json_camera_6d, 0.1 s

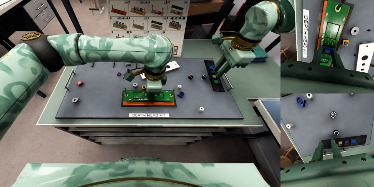R 333 -95 461, -1 53 85, 1 -85 53, 25. L 46 -1 464, 0 53 85, 1 -85 53, 29. Base. Head 0 58. Camera 452, 0 -53 -85
{"right": {"position": [0.333, -0.095, 0.461], "rotation": [-1.000, -0.009, -0.005, 0.006, -0.849, 0.529], "gripper": 0.025}, "left": {"position": [0.046, -0.001, 0.464], "rotation": [-1.000, -0.004, 0.008, 0.007, -0.850, 0.527], "gripper": 0.029}, "base": [0.000, 0.000, 0.000], "head": [0.000, 1.013]}

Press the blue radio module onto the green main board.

{"right": {"position": [0.333, -0.096, 0.461], "rotation": [-1.000, -0.009, -0.004, 0.006, -0.849, 0.529], "gripper": 0.025}, "left": {"position": [0.045, 0.004, 0.471], "rotation": [-1.000, -0.005, 0.006, 0.007, -0.849, 0.529], "gripper": 0.000}, "base": [0.000, 0.000, 0.000], "head": [-0.002, 1.010]}
